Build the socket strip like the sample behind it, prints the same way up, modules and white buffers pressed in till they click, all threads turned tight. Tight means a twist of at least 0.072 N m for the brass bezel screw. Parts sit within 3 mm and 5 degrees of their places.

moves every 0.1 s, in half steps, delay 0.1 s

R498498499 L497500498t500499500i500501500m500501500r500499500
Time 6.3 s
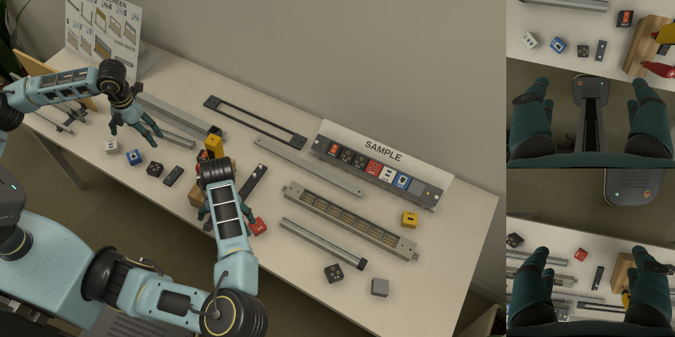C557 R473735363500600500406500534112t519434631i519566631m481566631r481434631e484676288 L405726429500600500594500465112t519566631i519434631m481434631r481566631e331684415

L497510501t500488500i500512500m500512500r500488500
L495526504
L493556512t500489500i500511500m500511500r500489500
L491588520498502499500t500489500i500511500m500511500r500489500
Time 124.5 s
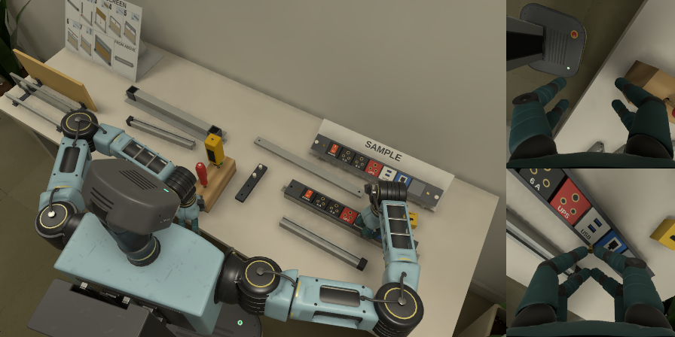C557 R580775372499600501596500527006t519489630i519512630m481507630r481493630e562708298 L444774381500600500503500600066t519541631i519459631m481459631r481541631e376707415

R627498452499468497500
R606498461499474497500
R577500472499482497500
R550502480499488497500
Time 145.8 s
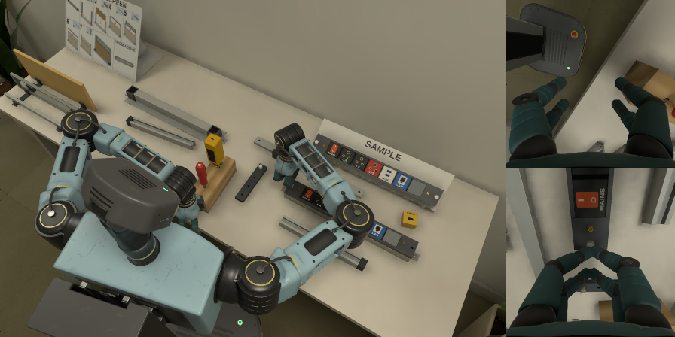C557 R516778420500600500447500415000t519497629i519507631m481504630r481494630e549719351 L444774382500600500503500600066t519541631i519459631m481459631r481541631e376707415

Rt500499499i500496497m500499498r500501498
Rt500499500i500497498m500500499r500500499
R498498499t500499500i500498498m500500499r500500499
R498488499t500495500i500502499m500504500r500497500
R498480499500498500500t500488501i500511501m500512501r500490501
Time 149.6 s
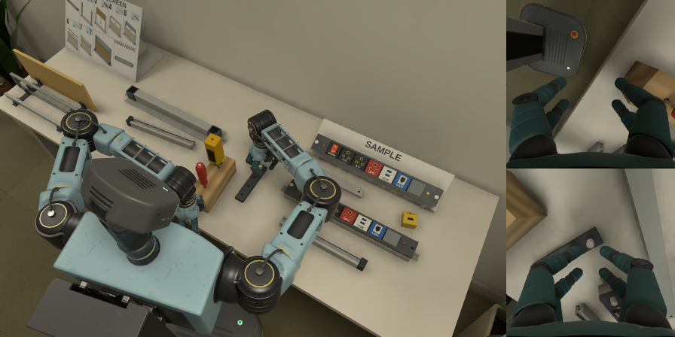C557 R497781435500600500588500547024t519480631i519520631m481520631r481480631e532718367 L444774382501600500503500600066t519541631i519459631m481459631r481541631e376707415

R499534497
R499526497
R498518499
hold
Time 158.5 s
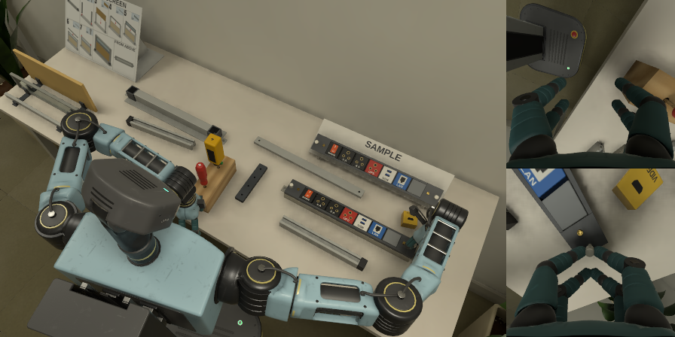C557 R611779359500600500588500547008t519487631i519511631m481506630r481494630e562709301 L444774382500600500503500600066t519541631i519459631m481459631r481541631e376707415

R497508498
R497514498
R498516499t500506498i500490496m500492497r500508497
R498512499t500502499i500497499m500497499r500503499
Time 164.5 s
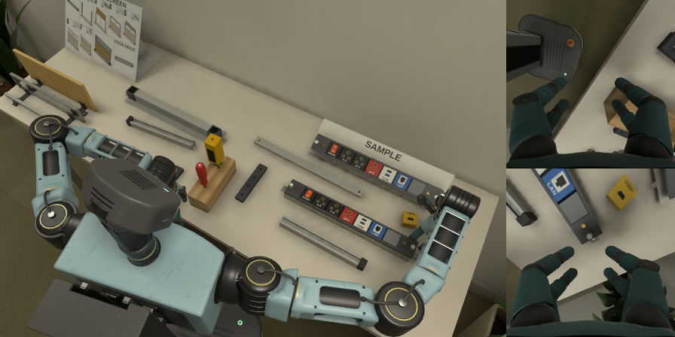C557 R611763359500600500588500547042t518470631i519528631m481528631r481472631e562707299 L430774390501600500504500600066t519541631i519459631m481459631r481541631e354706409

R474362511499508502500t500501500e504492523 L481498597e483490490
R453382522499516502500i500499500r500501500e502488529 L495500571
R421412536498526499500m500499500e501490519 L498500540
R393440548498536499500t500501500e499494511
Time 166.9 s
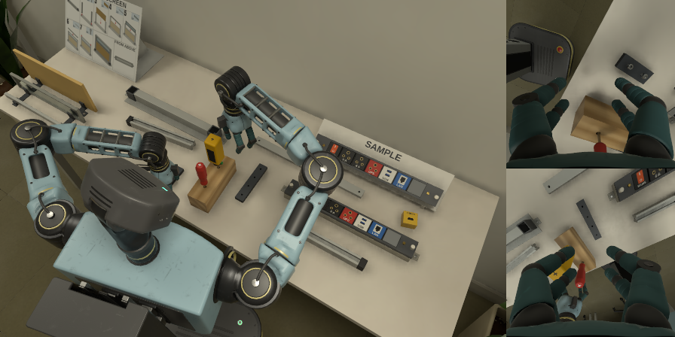C557 R477729425501600499548498412043t518471631i519530631m481529631r481470631e526690369 L422774410500600500503500600066t519541631i519459631m481459631r481541631e347705406

R416506536503528502500
R443512524503518502500
R470522513502510501500
R486526504
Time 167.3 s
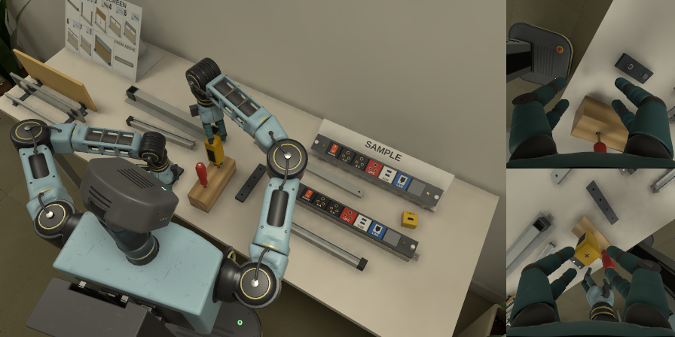C557 R461730432500600499531499405043t518471631i519530631m481530631r481470631e510689376 L422774410500600500503500600066t519541631i519459631m481459631r481541631e347705406

hold
R499510497
hold
hold
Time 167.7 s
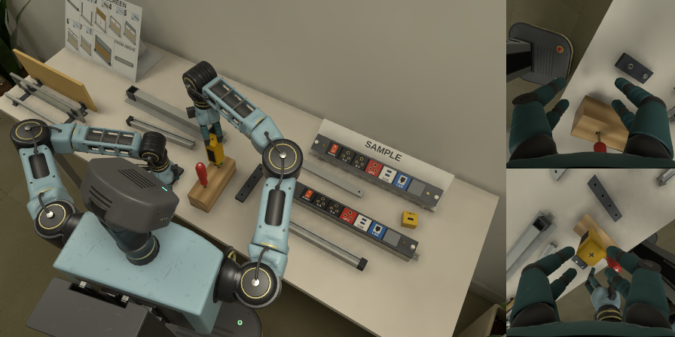C557 R459733433500600499529499404043t518471631i519530631m481530631r481470631e509691376 L422774410500600500503500600066t519541631i519459631m481459631r481541631e347705406

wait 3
R504500497
R506500497 L504500497
hold
R505500496
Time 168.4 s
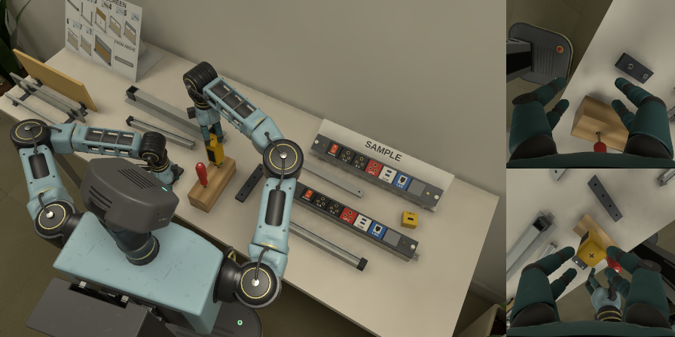C557 R459733433500600500529500404043t518471631i519530631m481530631r481470631e509691376 L422774410500600500503500600066t519541631i519459631m481459631r481541631e347705406

hold
hold
R500508496
R498520495503500499500
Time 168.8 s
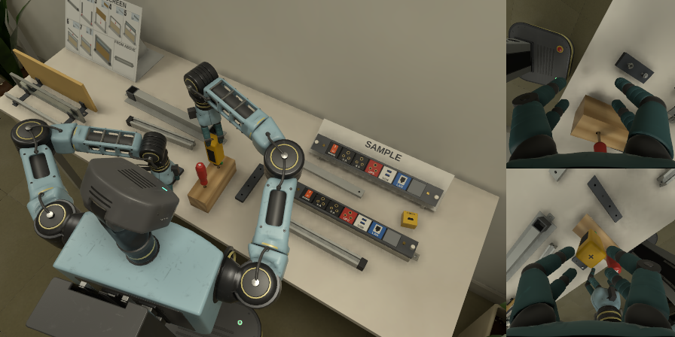C557 R459733433500600500529500404043t518471631i519530631m481530631r481470631e509691376 L422774410500600500503500600066t519541631i519459631m481459631r481541631e347705406

R498546495
R500570496
R502588497
R504592497
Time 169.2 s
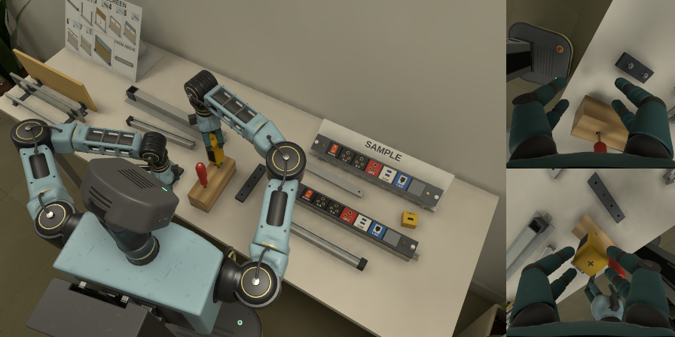C557 R459741433501600501529500404043t518471631i519530631m481530631r481470631e511694376 L422774410500600500503500600066t519541631i519459631m481459631r481541631e347705406

R502578497
R502556497
R500532496
hold
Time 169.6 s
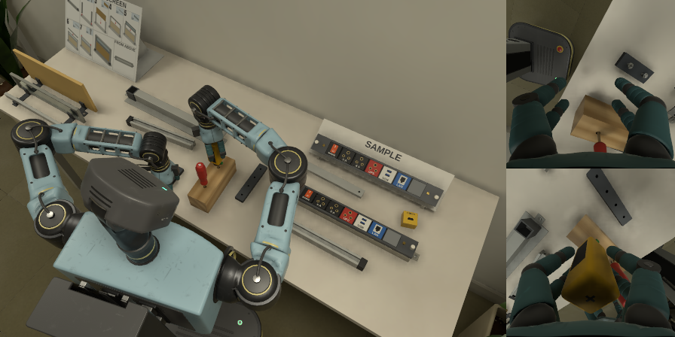C557 R459754433501600501529500404043t518471631i519530631m481530631r481470631e512700377 L422774410500600500503500600066t519541631i519459631m481459631r481541631e347705406

hold
Rt500504500i500495500m500495500r500504500
hold
Rt500504500i500495500
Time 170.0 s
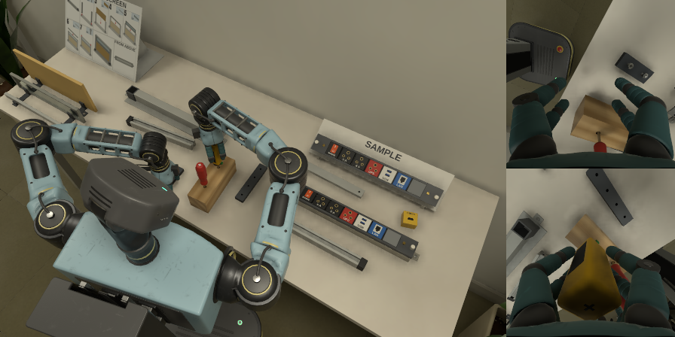C557 R459755432501600501529500404042t518471631i519529631m481529631r481471631e512701377 L422774410500600500503500600066t519541631i519459631m481459631r481541631e347705406

Rt500504500i500495500m500495500r500504500
Rt500504500i500495500m500495500r500504500
Rt500504500i500495500r500504500
Rt500504500i500495500m500495500r500504500
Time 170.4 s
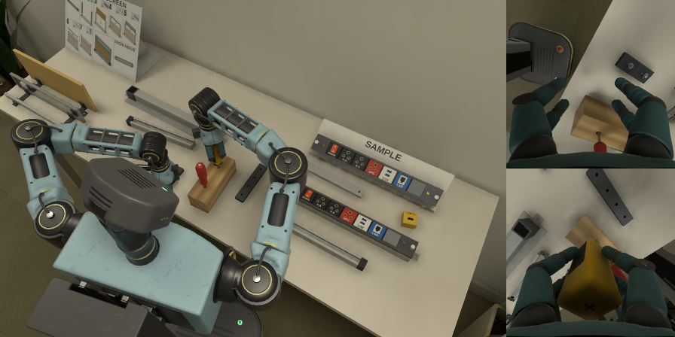C557 R459755432501600501529500404030t518477631i519523631m481523631r481476631e513701377 L422774410500600500503500600066t519541631i519459631m481459631r481541631e347705406

Rt500504500i500495499m500495500r500504500
Rt500499500i500500499m500501500
Rt500501500i500497499m500498499r500501500
Rt500516494i500475489m500476489r500523491
Rt500530485i500457473m500457473r500541475
Ri500458473
Ri500460474m500461475
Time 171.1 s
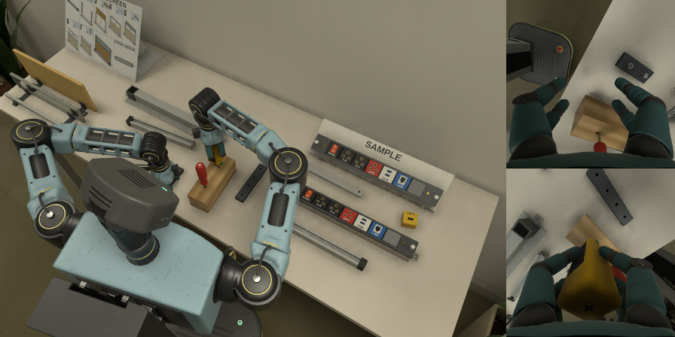C557 R459755432500600501529500404020t519481630i519518630m481517630r481481630e513701377 L422774410500600500503500600066t519541631i519459631m481459631r481541631e347705406

R501496498
R501490498
R501482498
R501460498
R502440497
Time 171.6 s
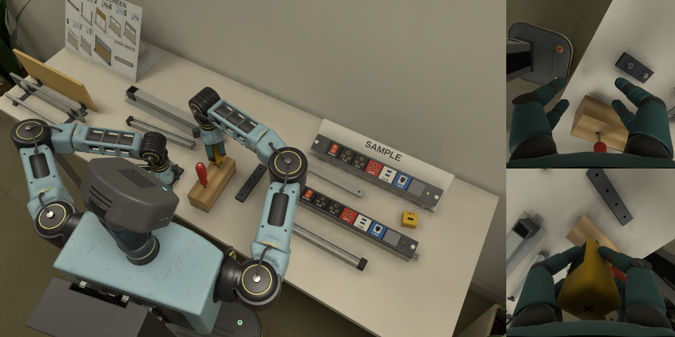C557 R459755433500600500529500404019t519482630i519517630m481517630r481482630e512700377 L422774410500600500503500600066t519541631i519459631m481459631r481541631e347705406

R502414497t499528486i500459472m500460473r500541473
R500404496t499531482i500455466m500456467r500544467
R500408496t499534479i500452460m500453461r500547461
R500422496t499535477i500451457m500452458r500548458
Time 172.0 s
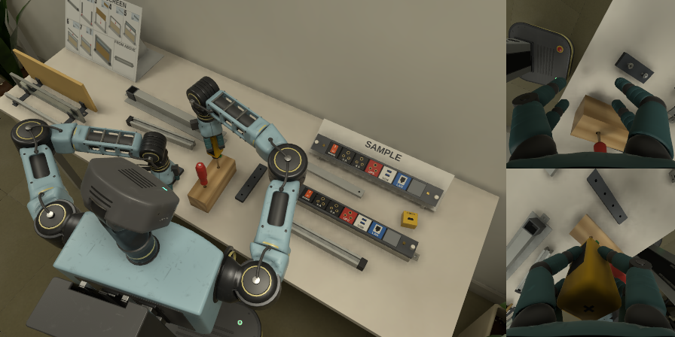C557 R459743433500600501529500404019t519482630i519517630m481516630r481482630e512695377 L422774410500600500503500600066t519541631i519459631m481459631r481541631e347705406

R501444498
R501462498
hold
hold
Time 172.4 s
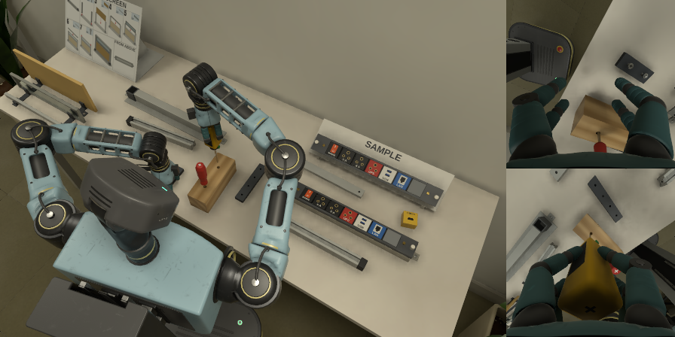C557 R459733433500600501529500404018t519483629i519517630m481516630r481482630e510691376 L422774410500600500503500600066t519541631i519459631m481459631r481541631e347705406

hold
hold
R516498493
R532498488499500502500
R564502479
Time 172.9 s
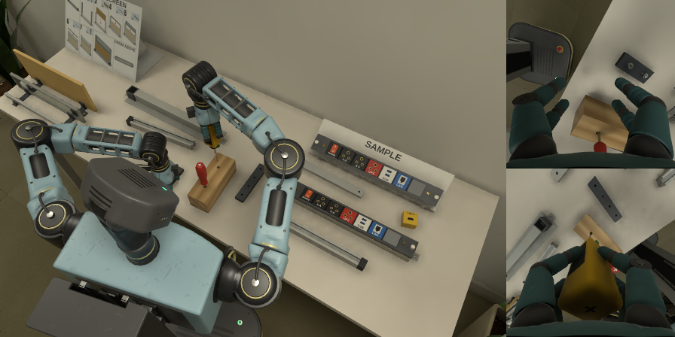C557 R459732433501600501529500404018t519483629i519517630m481516630r481482630e510690376 L422774410500600500503500600066t519541631i519459631m481459631r481541631e347705406

R595504468
R628506459
R652508452
R664508447
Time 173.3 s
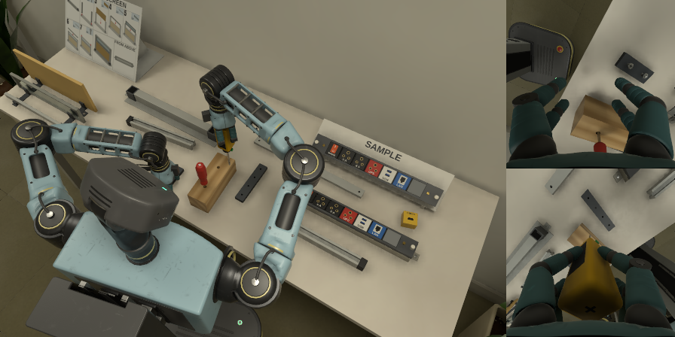C557 R470733429500600500529501404018t519483629i519517630m481516630r481482630e523691372 L422774410500600500503500600066t519541631i519459631m481459631r481541631e347705406

R670508446
R671508444
R667510446
R653508450
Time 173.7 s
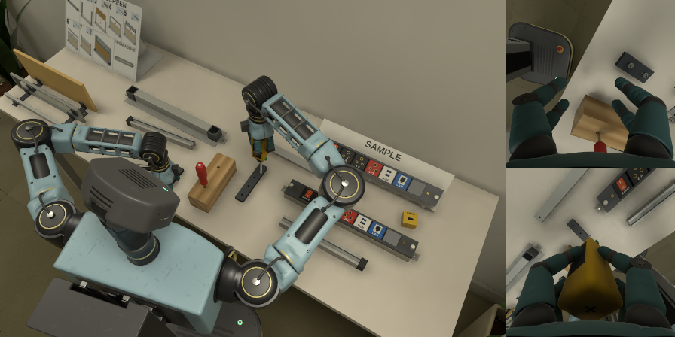C557 R499734420499600501529501404018t519483629i519517630m481516630r481482630e543694358 L422774410500600500503500600066t519541631i519459631m481459631r481541631e347705406

R631508458
R595510468t499534479i501451457m501452458r501548458
R562516479
R532522488
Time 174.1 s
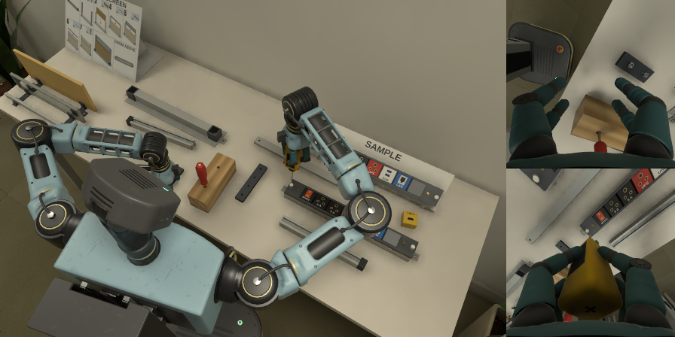C557 R522736413499600500529501404018t519483629i519517630m481516630r481482630e553698345 L422774410500600500503500600066t519541631i519459631m481459631r481541631e347705406

R513524493
R502518497
hold
R499500497
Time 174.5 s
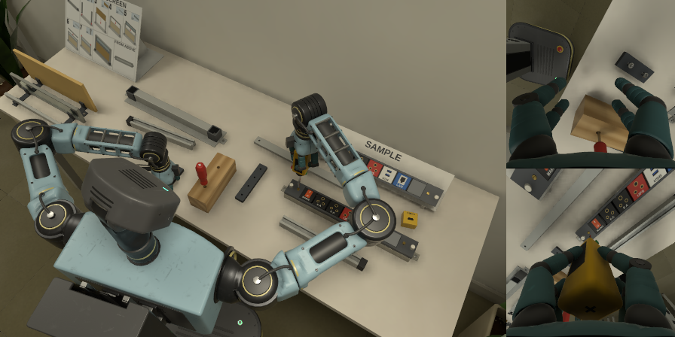C557 R526740412499600500529500404018t520483629i519517630m481516630r481482630e555699342 L422774410500600500503500600066t519541631i519459631m481459631r481541631e347705406

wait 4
R497496498
hold
R497496498500498500500
Re497494505
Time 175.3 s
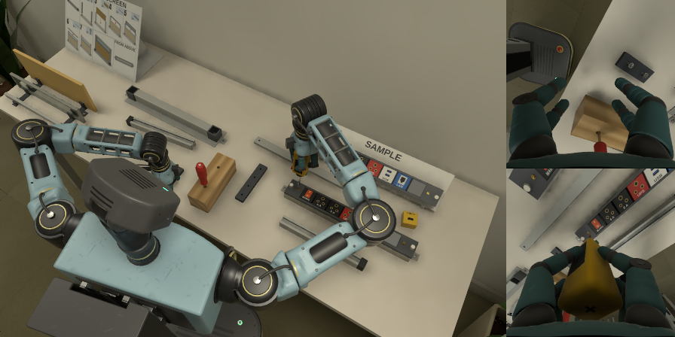C557 R526741412500600500529500404018t520483629i519517630m481516630r481482630e555699342 L422774410500600500503500600066t519541631i519459631m481459631r481541631e347705406

hold
hold
hold
R500502504500502500500i501451457m501452458r501548457
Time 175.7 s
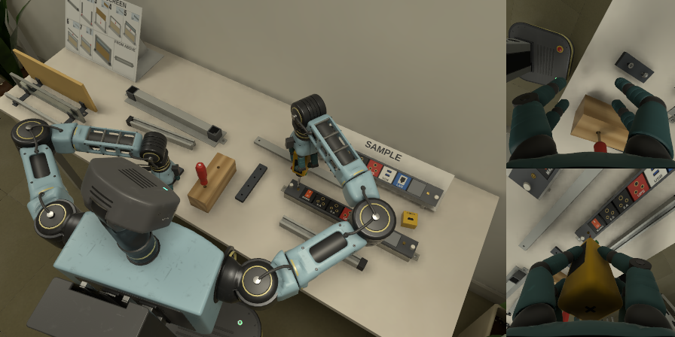C557 R525741412500600500530500404018t520483629i519517630m481516630r481482630e555699342 L422774410500600500503500600066t519541631i519459631m481459631r481541631e347705406

R500510509498502499500
R501514510i501451457m501452458r501548457
R501512507i501451457m501452458r501548457
R501510503i501451457m501452458r501548457
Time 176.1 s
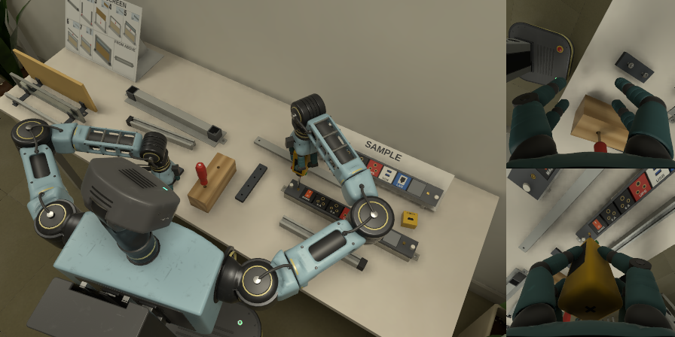C557 R526743413500600499529499404018t520483629i519517630m481516630r481482630e554699344 L422774410500600500503500600066t519541631i519459631m481459631r481541631e347705406

R498508499i501451457m501452458r501548457
R499508497i501451457m501452458r501548457
R499508497i501451457m501452458r501548457
R499508497i501451457m501452458r501548457
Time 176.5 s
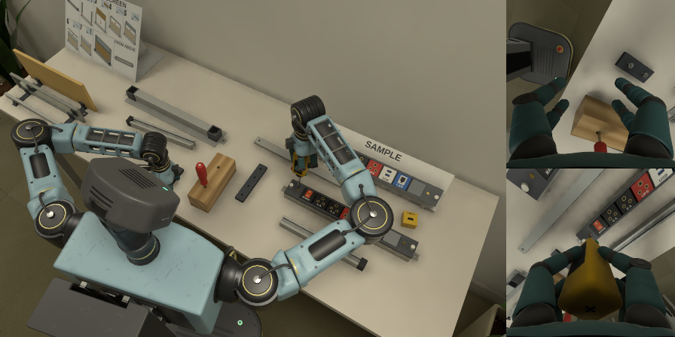C557 R526744414500600499529499404018t520483629i519517630m481516630r481482630e554700344 L422774410500600500503500600066t519541631i519459631m481459631r481541631e347705406

R499510497i501451457m501452458r501548457
R499510497t498533480i501451457m501452458r501548457
R498512499i501451457m501452458r501548457
R500512500i502451457m502452458r501548457
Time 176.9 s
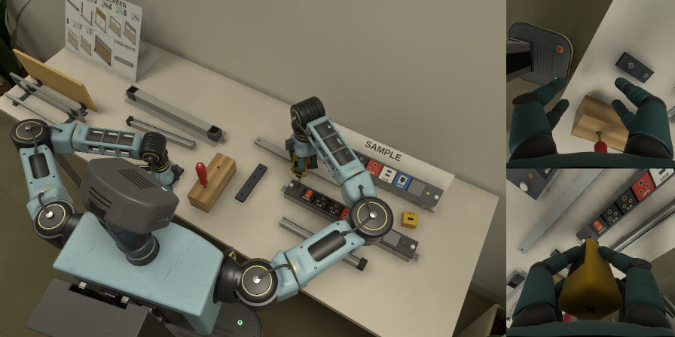C557 R526745414500600499529499404018t519483629i519517630m481516630r481482630e554700344 L422774410500600500503500600066t519541631i519459631m481459631r481541631e347705406

R500512500500500500500i502451457m502452457r502548457
Ri502451457m502452457r502548457
R501512498i502451457m502452458r502548457
Ri502451457m502452458r502548457
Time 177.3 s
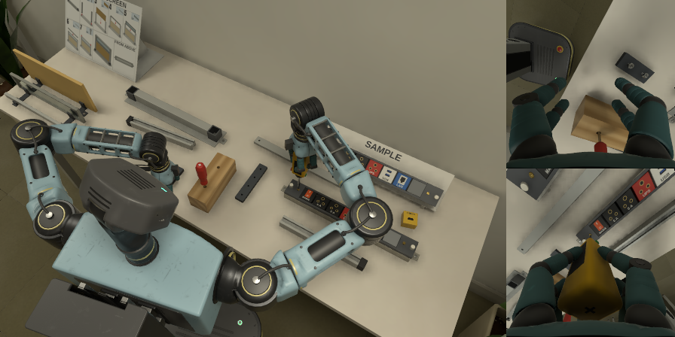C557 R525745414500600499529499404018t519483629i519517630m481516630r481482630e554700344 L422774410500600500503500600066t519541631i519459631m481459631r481541631e347705406

Ri502451457m502452458r502548457
R501512498i502451457m502452458r502548457
Ri502451457m502452458r502548457
R501512498i502451457m502452458r502548457
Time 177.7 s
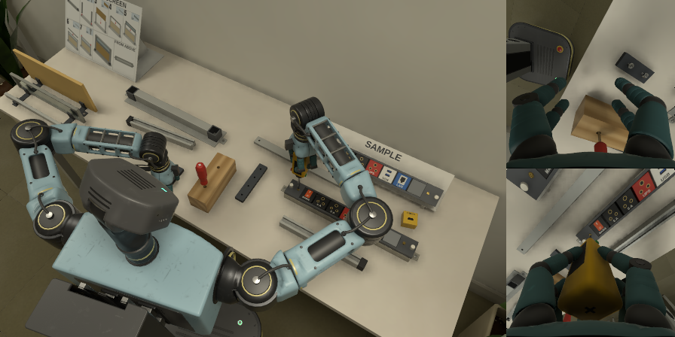C557 R526745414500600499529499404018t519483629i519517630m481516630r481482630e554701344 L422774410500600500503500600066t519541631i519459631m481459631r481541631e347705406

Ri502451457m502452458r502548457
R501512498i502451457m502452458r502548457
Ri502451457m502452458r502548457
Ri502451457m502452458r502548457
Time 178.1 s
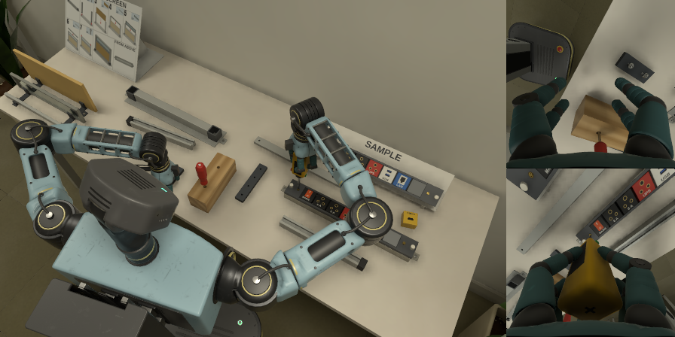C557 R526746414500600499529499404018t519483629i519517630m481516630r481482630e554701344 L422774410500600500503500600066t519541631i519459631m481459631r481541631e347705406

Ri502451457m502452458r502548457
Ri502451457m502452458r502548457
R501512498i502451457m502452458r502548457
Ri502451457m502452458r502548457
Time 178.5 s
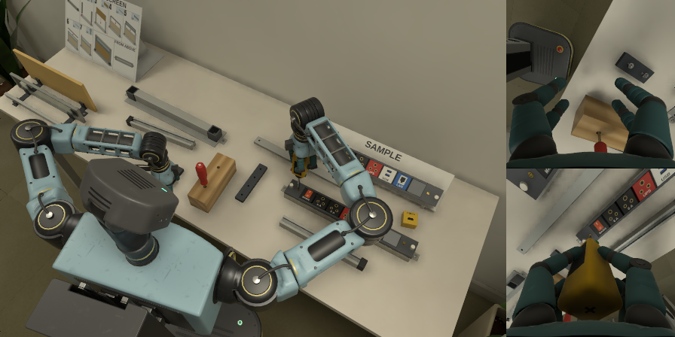C557 R526746414500600499529499404018t519483629i519517630m481516630r481482630e554701344 L422774410500600500503500600066t519541631i519459631m481459631r481541631e347705406

Ri502451457m502452458r502548457
Ri502451457m502452458r502548457
Ri502451457m502452458r502548457
Ri502451457m502452457r502548456
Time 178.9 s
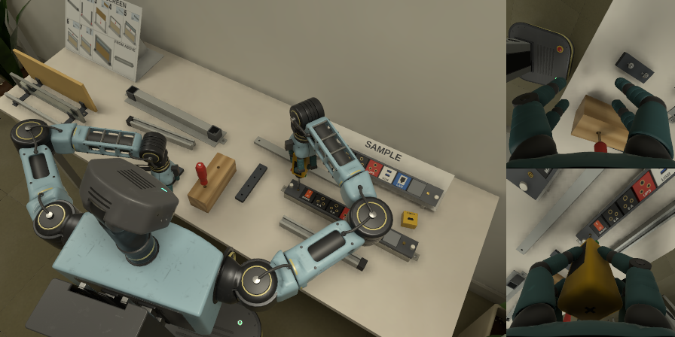C557 R526746414500600499529499404018t519483629i519517630m481516630r481482630e554701344 L422774410500600500503500600066t519541631i519459631m481459631r481541631e347705406

Ri502451457m502452457r502548456
Ri502451457m502452457r502548456
R501510498i502451457m502452457r502548456
Ri502451457m502452457r502548456
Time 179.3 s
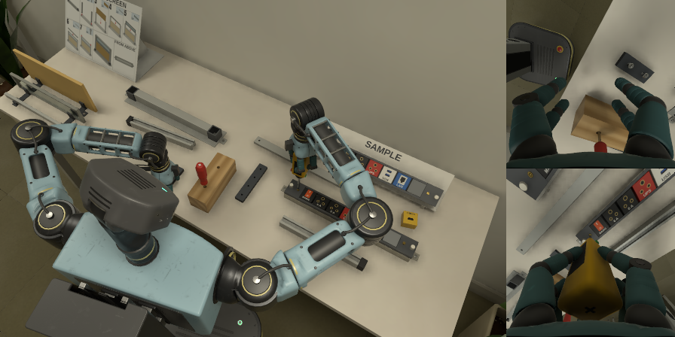C557 R526746414500600499529499404018t519483629i519517630m481516630r481482630e554701344 L422774410500600500503500600066t519541631i519459631m481459631r481541631e347705406

Ri502451457m502452457r502548456
R501510498i502451457m502452457r502548456
Ri502451457m502452457r502548456
Ri502451457m502452457r502548456
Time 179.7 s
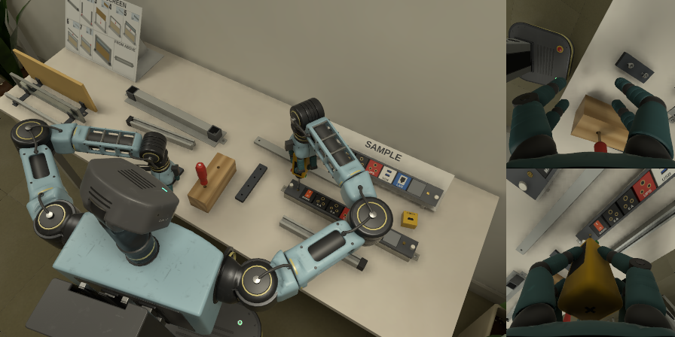C557 R526746414500600499529499404018t519483629i519517630m481516630r481483629e554701344 L422774410500600500503500600066t519541631i519459631m481459631r481541631e347705406

Ri502451457m502452457r502548456
Ri502451457m502452457r502548456
Ri502451457m502452457r502548456
Ri502451457m502452457r502548456
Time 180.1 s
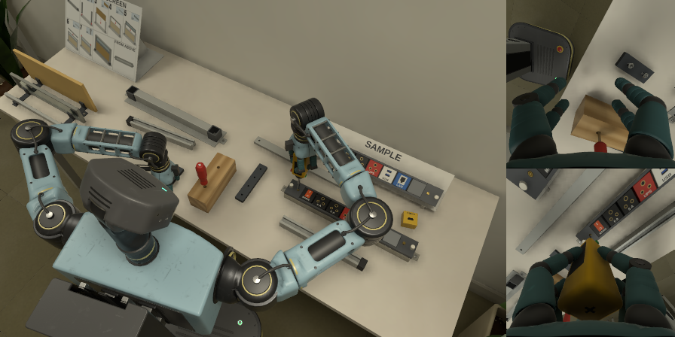C557 R526746414500600499530499404018t519482629i519517630m481516630r481483629e554701344 L422774410500600500503500600066t519541631i519459631m481459631r481541631e347705406

Ri502452457m502452457r502548456
Ri502452457m502452457r502548456
R499510497i502452457m502452457r502548456
Ri502452458m502452458r502548457
Ri502452457m502452457r502548456
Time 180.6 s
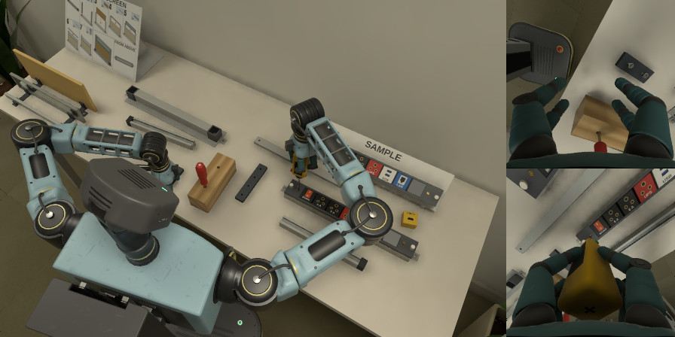C557 R526746414500600499531499405018t519482629i519516630m481516630r481483629e554701344 L422774410500600500503500600066t519541631i519459631m481459631r481541631e347705406

Ri502452457m502452457r502548456
Ri502452457m502452457r502548456
Ri502452457m502452457r502548456
Ri502452458m502452457r502548456
R501508498500502500500i502452458m502452457r502548456
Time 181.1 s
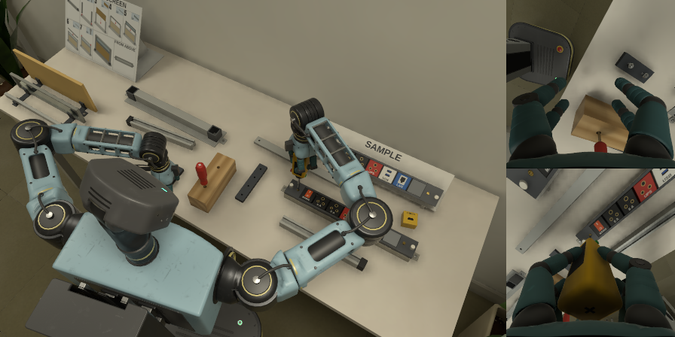C557 R526746414500600499530499405018t519482629i519516630m481516630r481483629e554701344 L422774410500600500503500600066t519541631i519459631m481459631r481541631e347705406

R501502498500496500500i502452458m502452457r502548456
R501496498500494500500i502452457m502452457r502548456
R501490498500494500500i502452457m502452457r502548456
R501486498i502452457m502452457r502548456
R499486497502498501500i502452457m502452457r502548456
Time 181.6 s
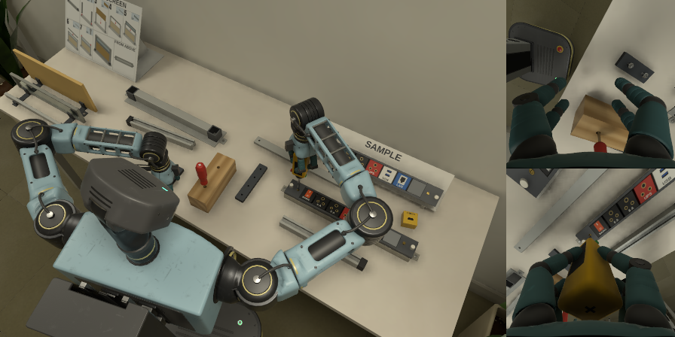C557 R526746414501600499532499405018t519482629i519516630m481516630r481482630e554701344 L422774410500600500503500600066t519541631i519459631m481459631r481541631e347705406

Ri502452457m502452457r502548456
Ri502452457m502452457r502548456
R499498497500500500500t499533481i502452458m502452457r502548456
Ri502452458m502452457r502548456
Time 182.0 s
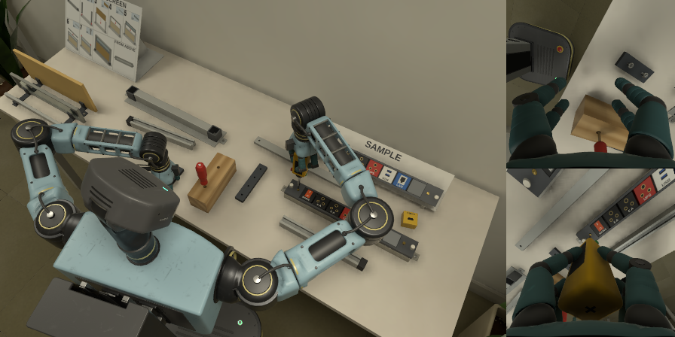C557 R526745414500600500534500406018t519482629i519517630m481516630r481482630e554700344 L422774410500600500504500600066t519541631i519459631m481459631r481541631e347705406

Ri502452457m502452457r502548456
Ri502452457m502452457r502548456
R498490499500502500500i502452458m502452458r502548456
R498476499502508501500i502452458m502452458r502548456
R498464499502510501500i502452458m502452457r502548456
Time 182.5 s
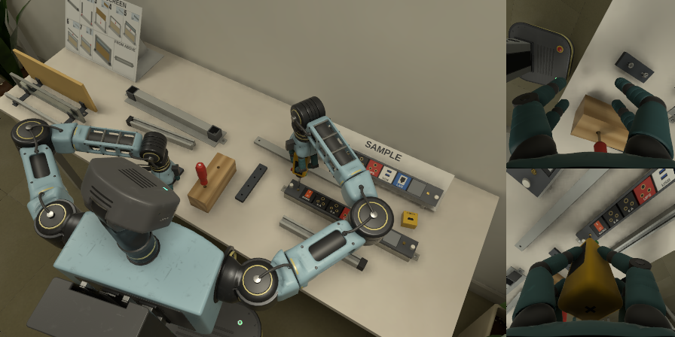C557 R526745414500600499534499406018t519482629i519517630m481516630r481482630e554700344 L422774410500600500503500600066t519541631i519459631m481459631r481541631e347705406

R499460497i502452458m502452457r502548456
R503462495i502452458m502452457r502548456
R510464490i502452458m502452457r502548456
R528472479i502452458m502452457r502548456
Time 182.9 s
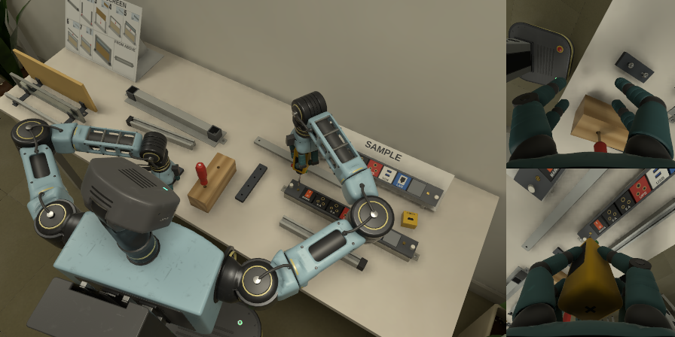C557 R526740414500600500530500404018t519482629i519517630m481516630r481482630e554699344 L422774410500600500503500600066t519541631i519459631m481459631r481541631e347705406

R553480463i502452458m502452457r502548456
R582490443i502452458m502452457r502548456
R610494426i502452458m502452457r502548456
R630498414i502452458m502452457r502548456
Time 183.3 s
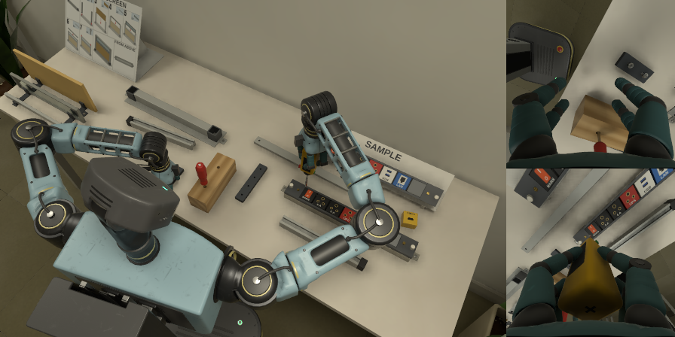C557 R533736409500600500529500404018t519482629i519517630m481516630r481482630e557698338 L422774410500600500503500600066t519541631i519459631m481459631r481541631e347705406

R640498408i502452458m502452457r502548456
R642498405i502452458m502452457r502548456
R643496403i502452458m502452457r502548456
R642496405i502452458m502452457r502548456
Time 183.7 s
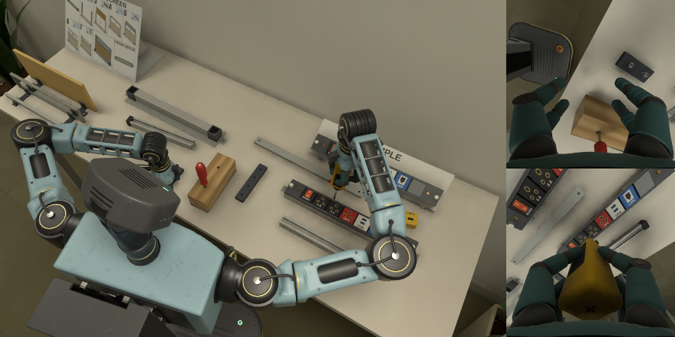C557 R555736395499600500529501404018t519482629i519517630m481516630r481482630e562701321 L422774410500600500503500600066t519541631i519459631m481459631r481541631e347705406

R644496406i502452458m502452457r502548456
R644498406i502452458m502452457r502548456
R642498405i502452458m502452457r502548456
R632496411i502452458m502452457r502548456
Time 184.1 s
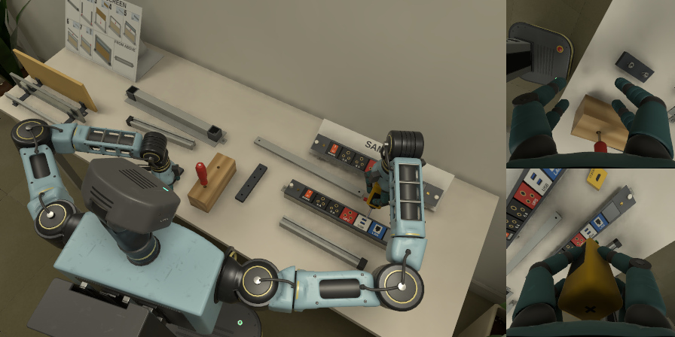C557 R578736380499600500529501404018t519482629i519517630m481516630r481482630e563703308 L422774410500600500503500600066t519541631i519459631m481459631r481541631e347705406

R617496421i502452458m502452457r502548455
R590500438i502452458m502452457r502548455
R561508456i502452458m502452457r502548455
R534516476i502452458m502452457r502548455
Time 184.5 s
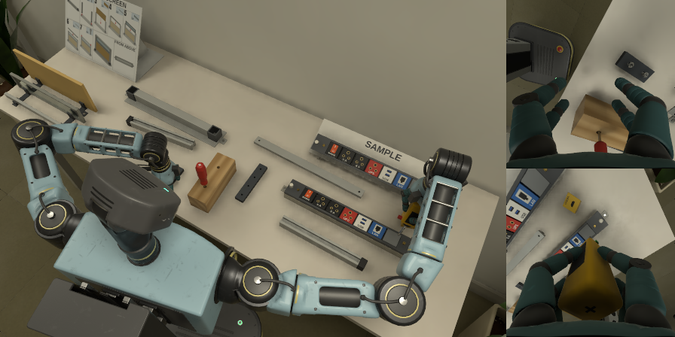C557 R599736366499600500529501404018t519482629i519517630m481516630r481482629e562703303 L422774410500600500503500600066t519541631i519459631m481459631r481541631e347705406

R516520488i502452458m502452457r502548455
R505518496i502452458m502452457r502548455
Ri502452458m502452457r502548455
R497502498i503452458m502452457r502548455
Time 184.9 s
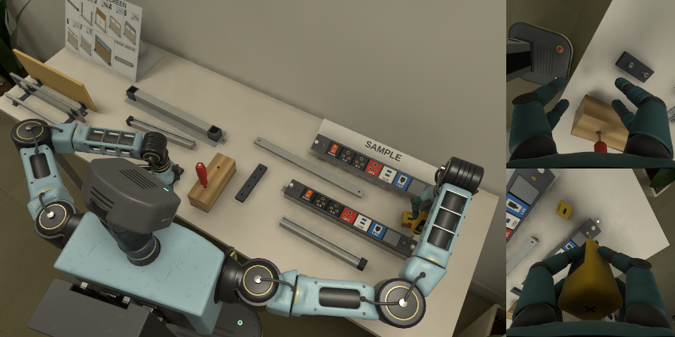C557 R603739363499600500529500404018t519482629i519517630m481516630r481482630e562704302 L422774410500600500503500600066t519541631i519459631m481459631r481541631e347705406

Rt498533481i503452458m502452457r502548455
Ri503452458m502452457r502548455
Ri503452458m502452457r502548455
Ri503452458m502452457r502548455
Ri503452458m502452457r502548455
R496496500i503452458m502452457r502548455
Ri503452458m502452457r502548455
Ri503452458m503452457r502548455
